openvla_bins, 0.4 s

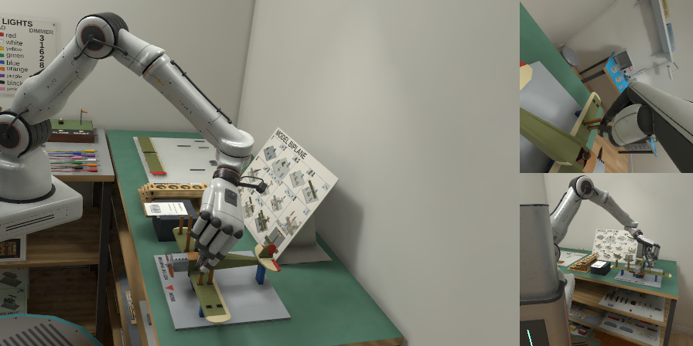R -130 209 1224, -51 86 10, 34 31 -89, 0, tips 22 57 176, 23 77 179, 9 64 89, -14 61 79, -31 60 72. Base. Camera 793, 16 -91 -38

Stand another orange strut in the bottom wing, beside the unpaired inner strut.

128 129 129 128 128 128 0 128 128 128 128 128 128 128 128 128 128 128 128 128 128 128 128 128 128
